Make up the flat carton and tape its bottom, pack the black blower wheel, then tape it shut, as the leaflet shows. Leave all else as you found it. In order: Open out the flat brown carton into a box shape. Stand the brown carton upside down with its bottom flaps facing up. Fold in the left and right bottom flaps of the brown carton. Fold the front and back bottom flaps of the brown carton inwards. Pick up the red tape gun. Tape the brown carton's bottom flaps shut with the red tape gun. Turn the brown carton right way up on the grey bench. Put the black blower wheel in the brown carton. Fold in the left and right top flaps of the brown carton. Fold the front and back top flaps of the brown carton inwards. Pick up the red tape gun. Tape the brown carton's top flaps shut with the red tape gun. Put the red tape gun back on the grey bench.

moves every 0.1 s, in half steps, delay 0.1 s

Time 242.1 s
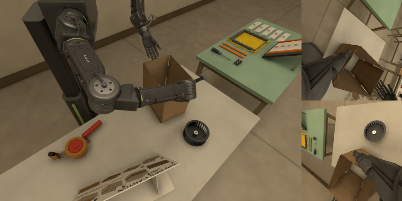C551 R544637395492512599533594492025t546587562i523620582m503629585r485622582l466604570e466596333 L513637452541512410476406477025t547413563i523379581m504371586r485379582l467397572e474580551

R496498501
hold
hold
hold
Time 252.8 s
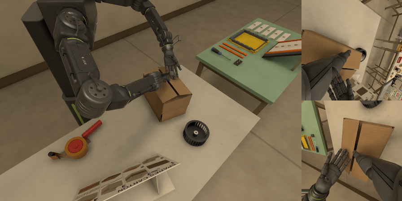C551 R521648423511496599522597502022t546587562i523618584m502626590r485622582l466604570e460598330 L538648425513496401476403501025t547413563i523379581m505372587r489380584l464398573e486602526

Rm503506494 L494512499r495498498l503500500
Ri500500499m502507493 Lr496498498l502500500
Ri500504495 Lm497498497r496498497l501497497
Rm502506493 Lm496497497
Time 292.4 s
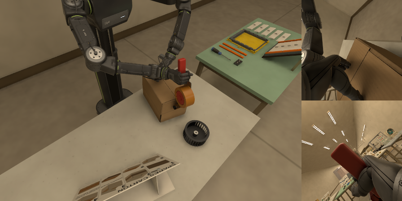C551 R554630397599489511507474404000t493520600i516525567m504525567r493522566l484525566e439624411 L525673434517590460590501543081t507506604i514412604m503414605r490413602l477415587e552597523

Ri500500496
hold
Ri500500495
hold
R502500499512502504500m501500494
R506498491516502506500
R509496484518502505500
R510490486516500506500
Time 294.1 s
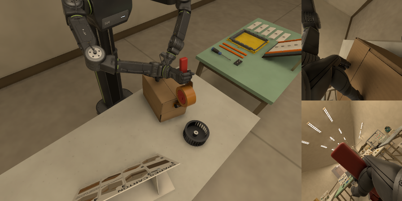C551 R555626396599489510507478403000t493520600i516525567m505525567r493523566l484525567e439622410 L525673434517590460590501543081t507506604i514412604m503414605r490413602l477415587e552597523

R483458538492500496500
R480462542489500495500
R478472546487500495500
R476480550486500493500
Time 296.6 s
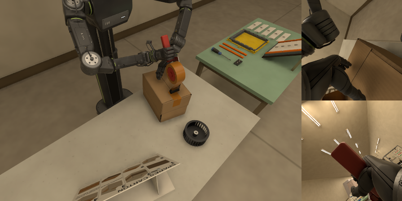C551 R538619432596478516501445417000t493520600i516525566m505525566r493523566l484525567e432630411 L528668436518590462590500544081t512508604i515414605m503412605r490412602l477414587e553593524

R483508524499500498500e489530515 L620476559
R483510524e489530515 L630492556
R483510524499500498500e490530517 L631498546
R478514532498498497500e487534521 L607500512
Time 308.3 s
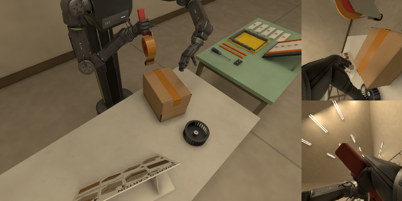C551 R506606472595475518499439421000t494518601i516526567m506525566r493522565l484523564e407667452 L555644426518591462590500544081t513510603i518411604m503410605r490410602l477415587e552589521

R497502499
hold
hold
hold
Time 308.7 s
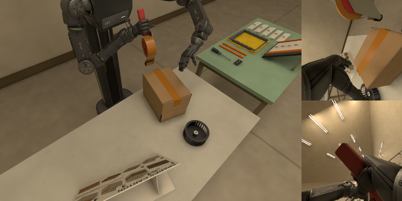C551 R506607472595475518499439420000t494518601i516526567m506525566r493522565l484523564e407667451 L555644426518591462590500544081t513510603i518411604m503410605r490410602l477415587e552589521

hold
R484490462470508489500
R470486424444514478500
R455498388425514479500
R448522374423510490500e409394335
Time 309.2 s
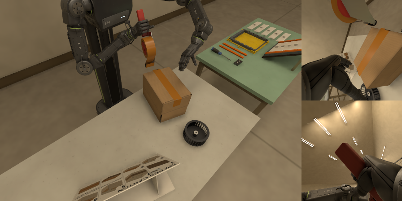C551 R505606467594472518493431428000t494518601i516526567m506525566r493522565l484523565e405665445 L556644427518590462590500544081t513510603i518411604m503410605r490410602l477415587e552589521

R443546374432504507500e390378357
R442564382445500518500e386372386
R438574392457496529500e389372416
R438584399467492537500e399376438
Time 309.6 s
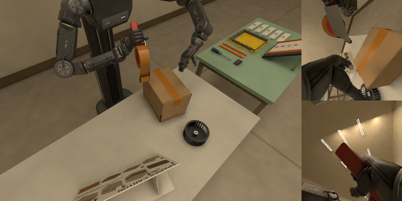C551 R497612447595479524491409459000t494518601i516526567m506525567r493522565l484523565e389647421 L555644426519591462590500544081t513510603i518411604m503410605r490410602l477415587e552589521

R436590403476490543500e410384457
R436592406483490546500e424390470
R434596410487490548500
R433596413489492551500
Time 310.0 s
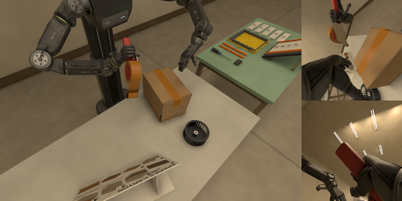C551 R487627431595503530512405472000t494518601i516526567m506525567r493522565l484523565e373628413 L555644426519591462590500544081t513510603i518411604m503410605r490410602l477415587e552589521

R433598415491494554500
R432596418494496555500m501500494
R432596418494498555500
R430594419494502555500
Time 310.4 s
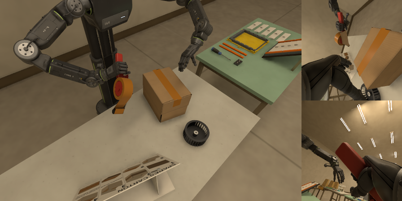C551 R476644417589530534539411476000t494518601i516526567m506525567r493522565l484523565e365615411 L555644426519591462590500544081t513510603i518411604m503410605r490410602l477415587e552589521

R429592418493504553500
R426590417494508552500
R423586415493510551500
R419584417493514551500
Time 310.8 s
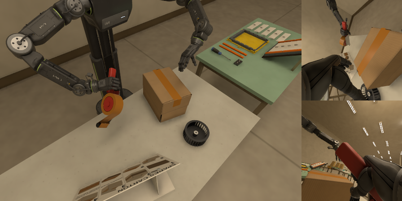C551 R464660404577555533563426477000t494518601i516526567m506525567r493522566l484523565e362609412 L555644426519591462590500544081t513510603i518411604m503410605r490410602l477415587e552589521

R415580415491516550500
R414576416491518550500
R411570416489520548500
R406566416488522547500
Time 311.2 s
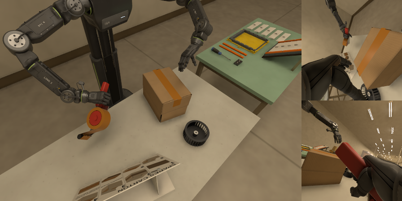C551 R451675389562574527578444473000t494518601i516526567m506525567r493522566l484523565e360607412 L555644426519591462590500544081t513510603i518411604m503410605r490410602l477415587e552589521

R404562416487524545500
R400558418487524545500
R398554417486524543500
R399554423485524542500
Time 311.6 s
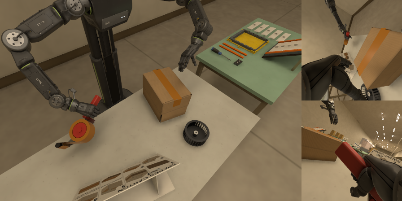C551 R435686375545588517586463465000t493518601i516526567m506525567r493522566l484523565e359605413 L555644426519591462590500544081t513510603i518411604m503410605r490410602l477415587e552589521

R426560444487518531500
R458566470
R484574491
R498576501
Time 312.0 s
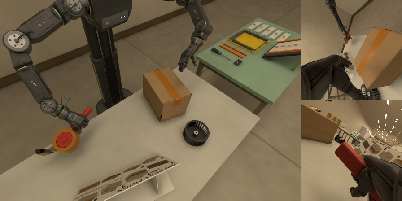C551 R422696364531595509587476457000t493519601i516526567m506525567r493522566l484523565e360608412 L555644426519591462590500544081t513510603i518411604m503410605r490410602l477415587e552589521

R501576504
R502572506
R501562504
R501550504
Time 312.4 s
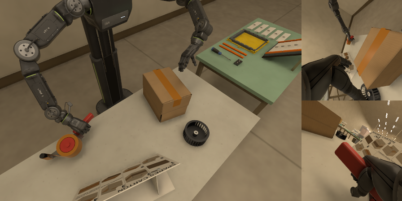C551 R421707364530595508587476457000t493519601i516526567m506525567r493522566l484523565e366618412 L555644426519591462590500544081t513510603i518411604m503410605r490410602l477415587e552589521

R499538503
R501530504
R499518503
R499508503
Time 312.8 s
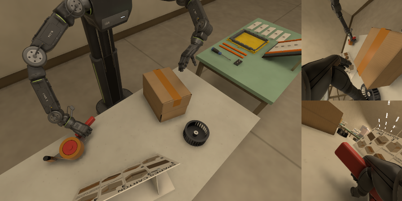C551 R421717364530595508587476457000t493519600i516526567m506525567r493522566l484523565e370624412 L555644426519591462590500544081t513510603i518411604m503410605r490410602l477415587e552589521

hold
hold
hold
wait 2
R502494503
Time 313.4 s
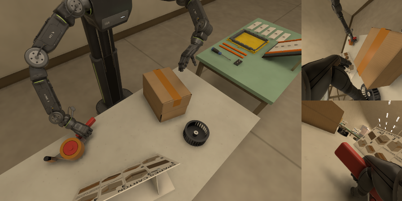C551 R421719364529595507587477457000t493519600i516526567m506525567r493522566l484523565e370626413 L555644426519591462590500544081t513510603i518411604m503410605r490410602l477415587e552589521

hold
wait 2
Rt498498499i500499504m500501506r500502507l501503506
Rt499503500i501500506m500504510r499504510l501506508
Ri501505509m499504510r498505510l499506508
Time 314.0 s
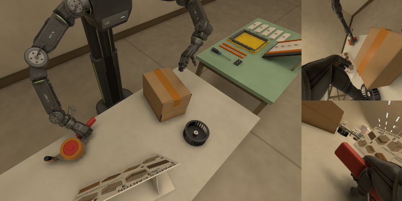C551 R422718364529595508587477457000t493518600i516526568m506525567r493523567l484524566e370625413 L555644426519591462590500544081t513510603i518411604m503410605r490410602l477415587e552589521

R501496502498500501500i501505509m499505510r498506509l499507508
Rt500502500i501506509m499506510r499507509l500508507
Ri500507508m499507509r500507509l501508506
Rt500501500i500508508m499508509r500508508l501509506
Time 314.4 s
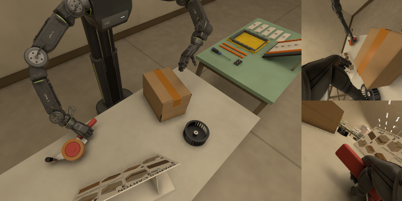C551 R422718364529596507587477457000t492521601i518530579m505530581r491529580l482532578e370625413 L555644426519591462590500544081t513510603i518411604m503410605r490410602l477415587e552589521

Ri500508508m499509509r499509508l500510505
R501498504502500499500i500509507m499509508r499510507l499510505
Rt500501500i499510507m499510508r499510507l498510504
Ri498510506m499511507r499511506l499508503
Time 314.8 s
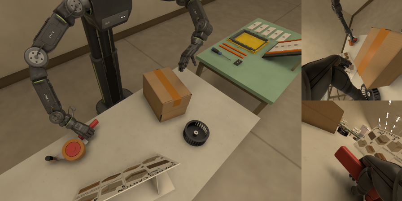C551 R422718364529596507587477457005t492522601i518539588m504539591r491539589l481542584e370625413 L555644426519591462590500544081t513510603i518411604m503410605r490410602l477415587e552589521

R499498503i498511505m499509506r500509505l500505502
Ri499509504m499506504r500507504l501503502
Ri502505504m499504504r500504503l501502502
Ri501499501m500500501r500500501l500500501
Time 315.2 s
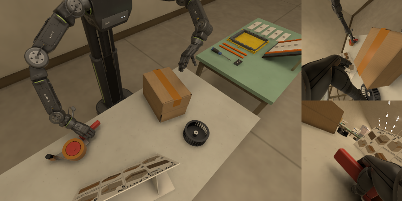C551 R422718364529595508587477457017t492522601i516552596m503551600r490551597l480551588e371626413 L555644426519591462590500544081t513510603i518411604m503410605r490410602l477415587e552589521

R499496503i500495498m501498498r500497498l499499499
Rt499500500i499496497m501498497r500498498
Rt499499500i500498498m500500498r500500498l500501499
Rt500499500i500500499m500502500r500502500l500503500
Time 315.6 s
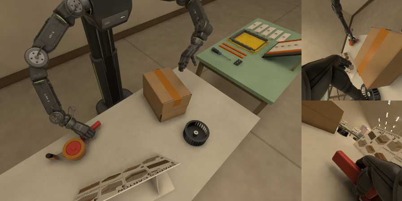C551 R422718364529595508587477457020t492520601i516554597m503551600r490551597l480551588e371626413 L555644426519591462590500544081t513510603i518411604m503410605r490410602l477415587e552589521

Rt501498500i500502501m500504501r500504501l500504501
Rt511489502i500511505m500512504r500512504l499514503
Rt514484502i500526508m500518505r500515504l498520504
Rt520479501i502534505m500520505r500522504l498522501
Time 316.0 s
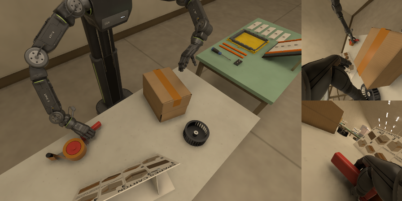C551 R422718364529595508587477457029t494515602i516557598m503556601r490556598l480557589e371625413 L555644426519591462590500544081t513510603i518411604m503410605r490410602l477415587e552589521

Rt516475499i502523503m500522503r500522503l498518497
Rt516478497i501511499m500517500r500516501
Rt513484496i500501500m500510499r500509500l499507497
R499500503500500500500t508492496i500499500r500504499
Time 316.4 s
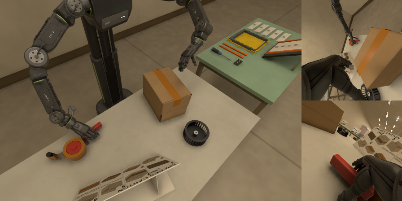C551 R422718364529595508587477457081t515489603i517589604m503582606r490582603l477581589e370625412 L555644426519591462590500544081t513510603i518411604m503410605r490410602l477415587e552589521

Rt496505502i500497501
Rt492509504
R501494504t491510504
R501482504t496506502
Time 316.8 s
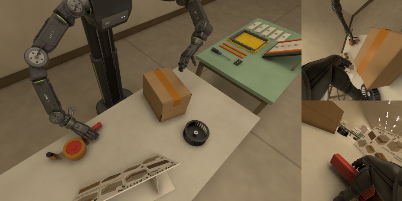C551 R422718364529595508587477457081t520485601i517587605m503586605r490586602l476585588e371625412 L555644426519591462590500544081t513510603i518411604m503410605r490410602l477415587e552589521

R499464503t496505501
R499442503t498502500
R499426503
R501414504t500499500
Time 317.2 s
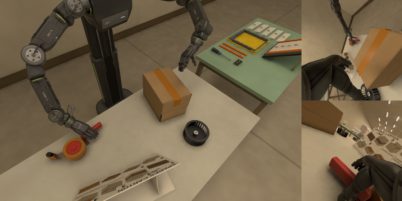C551 R422715364529595508587477457080t513494604i517586605m503586605r490586602l476585588e368621412 L555644426519591462590500544081t513510603i518411604m503410605r490410602l477415587e552589521

R501404504
R499392503
R499380503
R499392503
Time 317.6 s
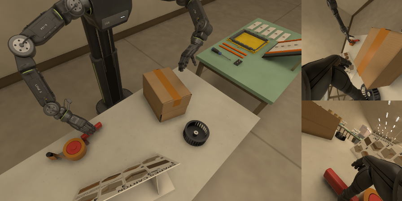C551 R422699364528596507587477456080t512493604i517586605m503586605r490586602l476585588e361610412 L555644426519591462590500544081t513510603i518411604m503410605r490410602l477415587e552589521

R499426503
hold
hold
hold
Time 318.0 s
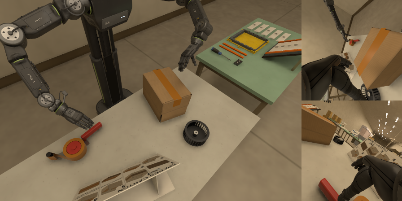C551 R422686364529596507587477456080t512493604i517586605m503586605r490586602l476585588e357600414 L555644426519591462590500544081t513510603i518411604m503410605r490410602l477415587e552589521

hold
B500500499
B503503493
B509509481
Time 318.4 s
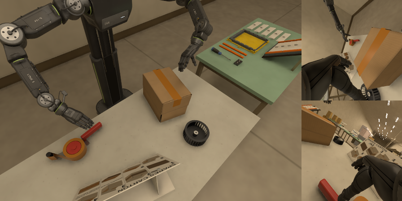C551 R422686364529595508587477456080t512493604i517586605m503586605r490586602l476585588e356600414 L555644426519591462590500544081t513510603i518411604m503410605r490410602l477415587e552589521

B515515467
B521521454
B527525442
R502498503 B532529433
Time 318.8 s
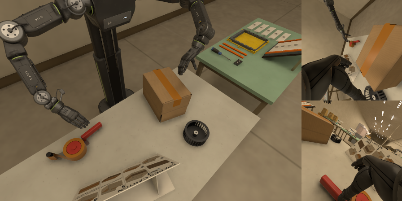C551 R416686365530595505583477449080t512493604i517586605m503586605r490586602l476585588e355600420 L554644416515591460593500536081t513510603i518411604m503410605r490410602l477415587e559590510

B535531427
B536533423
B537533422
B536533423
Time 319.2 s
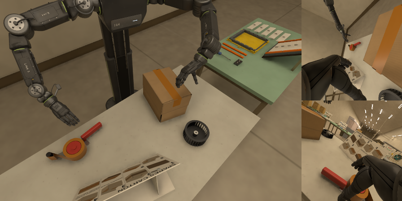C551 R405686369530595500573477435080t512493604i517586605m503586605r490586602l476585588e355600436 L550644394508591458598500519081t513510603i518411604m503410605r490410602l477415587e572589483

B534531428
B530528435
B525524445
B520519457
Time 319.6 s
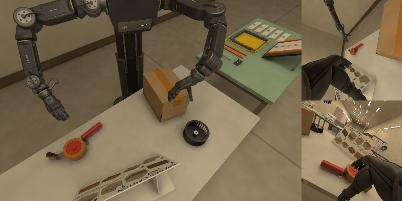C551 R391686377529595493555477420080t512493604i517586605m503586605r490586602l476585588e357600452 L538644367498591458600500495081t513510603i518411604m503410605r490410602l477415587e580589452

B514513470
B507507484
hold
hold
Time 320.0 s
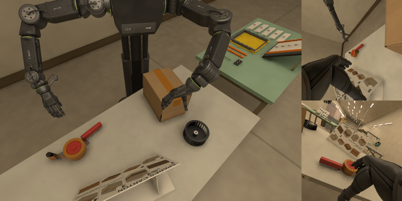C551 R386686381528595490548477415080t512493604i517586605m503586605r490586602l476585588e360600460 L531644358494591458599500486081t513510603i518411604m503410605r490410602l477415587e581589438

hold
hold
hold
R540494499474484508500t500497499i500503499m500503500r500504500l500503498 L510510532478508503500
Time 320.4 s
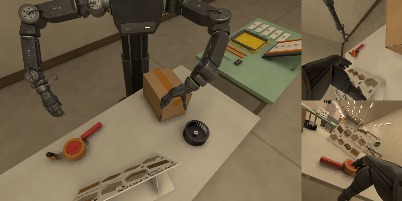C551 R385686382528595490548477415080t512493604i517586605m503586605r490586602l476585588e360600460 L530644358494591458599500485081t513510603i518411604m503410605r490410602l477415587e581589438

R575490500447468514500t500496499m500504500 L513516569457518508500
R605486508424460520500 L521518595438522508500
R617484515416460523500 L527514600434524509500
R620482520411464522500 L532510597431522506500
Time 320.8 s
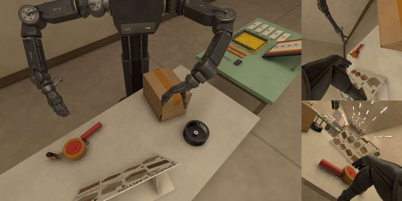C551 R394685381526593474560463429081t512490603i517588604m503589605r490590602l477585587e360601460 L532646364489582444598499479081t513510603i518411604m503410605r490410602l477415587e592592447

R621484521408466522500 L533510591432520503500
R621484524405470521500 L535510587432518500500
R622484526404470522500 L539508585434516499500
R622482530403472520500 L543508584435514496500
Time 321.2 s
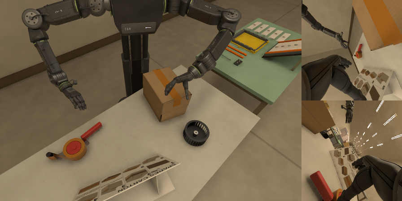C551 R414682383525573437576445466081t512489603i517589604m503590605r490590602l477585587e361606459 L537647378479555419595491470081t513510603i518411604m503410605r490410602l477415587e605600466

R622480530403470520500 L546506582433512495500
R622480533403470520500 L548508581435512493500
R621478531403470520500e540580477 L549508578436512491500
R618478531404470519500 L550508577436512491500
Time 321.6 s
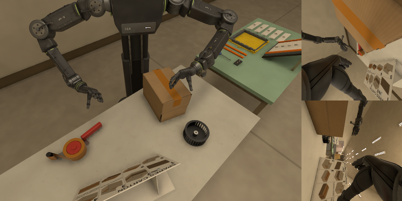C551 R434677386531535412585448509081t512489603i517589604m503590605r490590602l477585587e364618458 L543647391474524407592478468081t513510603i518411604m503410605r490410602l477415587e610610486

R616476528405470521500 L550508577436512491500
R613474527405468521500 L551510579434510489500
R610474527404468519500 L553510578434510489500
R606470524406466518500 L553512578434508489500
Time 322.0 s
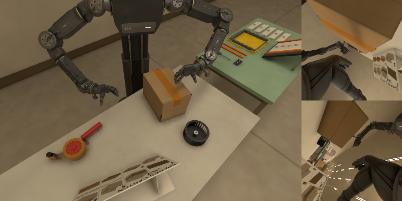C551 R453672391545491411585472546081t512489603i517589604m503590605r490590602l477585587e372630453 L551648403467493406588463472081t513510603i518411604m503410605r490410602l477415587e611613502

R602468522406466518500 L553512578434508489500
R598466520406466515500e553522442 L553514578435508486500
R593464519410466513500 L550516577438508487500
R568472514432474510500 L538512559453506488500
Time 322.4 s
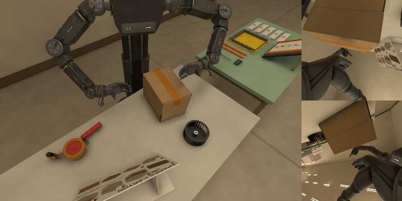C551 R471666395562455436575511565081t512489603i517589604m503590605r490590602l477585587e380636447 L559649416461464415584449483081t513510603i518411604m503410605r490410602l477415587e611611511

R539482507
L508500516
L500498507496500501500
hold
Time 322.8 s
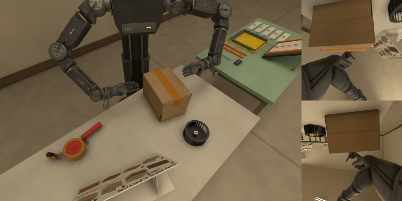C551 R480663397570442459567534567081t512489603i517589604m503590605r490590602l477585587e385637441 L564650423456450425581442491081t513510603i518411604m503410605r490410602l477415587e611610513

hold
hold
R498500501
R497500502 L497500499
L496500501
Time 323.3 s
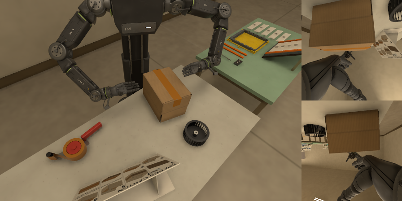C551 R480663397570442459566534567081t512489603i517589604m503590605r490590602l477585587e385637440 L564650423457450425581442492081t513510603i518411604m503410605r490410602l477415587e611610513

R497500502
hold
hold
R525486505470488501500 L515508529481504494500e501494502
